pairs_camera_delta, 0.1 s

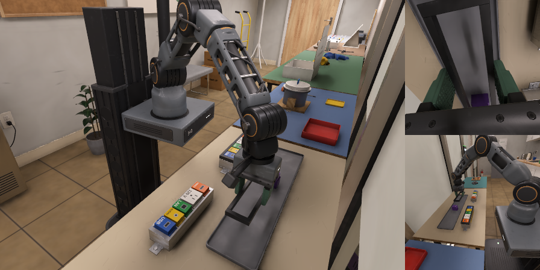R 122 137 580, -1 87 49, -84 -27 47, 57. Base. Camera 481, 2 -87 -49

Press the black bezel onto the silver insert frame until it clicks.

position x=-60 y=+1 z=-7 rotation rx=-0.1 ry=-0.4 rz=+0.2 grip=-12 | base forward=+0 left=+0 turn_left=+0.0
